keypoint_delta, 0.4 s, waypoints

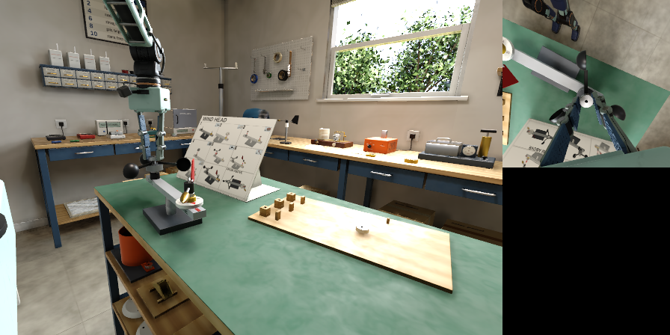R -288 129 704, 0 100 -1, -99 0 15, 28. Base. Camera 294, 1 23 97, 100 -2 0

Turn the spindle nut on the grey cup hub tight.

R500499502471501475529501528 B500500500
